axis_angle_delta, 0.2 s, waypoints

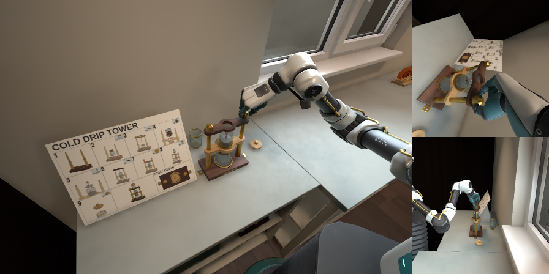R 488 -354 255, 31 -27 -91, 67 75 1, 10, tips 15 30 124, 16 64 125, 7 46 63, -10 42 56, -22 42 51. Base. Camera 369 200 662, 33 -64 -69, -89 -46 1

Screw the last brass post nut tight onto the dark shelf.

position: 0.0 0.0 -0.2; rotation: 0.00 -0.99 -0.13 0.1; gripper: 0.0; thumb: 0.0 0.3 -0.1; index: 0.0 -0.3 -0.1; middle: 0.0 0.0 0.0; ring: 0.0 0.1 0.0; little: 0.0 0.0 0.0
base: 0.0 0.0 0.0
